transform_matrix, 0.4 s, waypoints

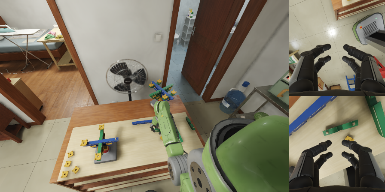R 447 -303 920, 0 1 -100, -74 -67 -1, 25, tips 18 -21 147, 18 20 146, -18 21 147, -18 -21 146. L 328 497 1046, 0 0 -100, -55 -84 0, 31, tips 18 24 146, 18 -23 146, -18 -24 147, -18 24 146. Base. Head -25 45. Camera 106 -36 1684, 64 -30 -70, -42 -91 0
right matrix: 0.669 -0.743 0.003 0.447 -0.743 -0.669 0.009 -0.303 -0.004 -0.008 -1.000 0.920; gripper: 0.025; thumb: 0.018 -0.021 0.147; index: 0.018 0.020 0.146; middle: -0.018 0.021 0.147; ring: -0.018 -0.021 0.146
left matrix: 0.837 -0.547 -0.002 0.328 -0.547 -0.837 0.003 0.497 -0.003 -0.002 -1.000 1.046; gripper: 0.031; thumb: 0.018 0.024 0.146; index: 0.018 -0.023 0.146; middle: -0.018 -0.024 0.147; ring: -0.018 0.024 0.146
base: 0.000 0.000 0.000
head: -0.437 0.779

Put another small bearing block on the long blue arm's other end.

right matrix: 0.682 -0.731 0.002 0.443 -0.731 -0.682 0.007 -0.305 -0.004 -0.006 -1.000 0.917; thumb: 0.019 -0.020 0.147; index: 0.018 0.021 0.146; middle: -0.018 0.021 0.146
left matrix: 0.837 -0.547 0.000 0.328 -0.547 -0.837 0.002 0.499 -0.001 -0.001 -1.000 1.045; gripper: 0.032; ring: -0.018 0.023 0.146
base: 0.000 0.000 -0.004
head: -0.436 0.779
